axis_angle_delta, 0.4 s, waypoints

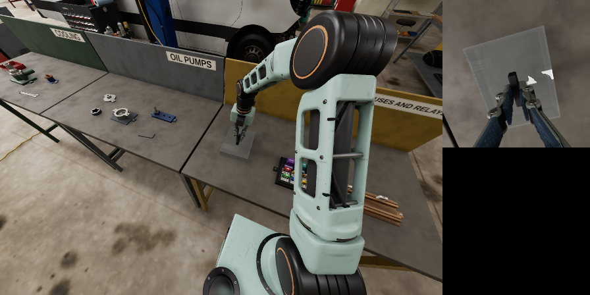R 477 277 81, -1 0 -100, 7 -100 0, 13. Base. Camera -13 165 675, 53 23 -81, 40 -92 0

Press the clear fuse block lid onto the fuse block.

position: 0.4 -0.9 5.0; rotation: 0.57 -0.79 -0.24 0.1; gripper: 0.8
base: 0.0 0.0 0.0
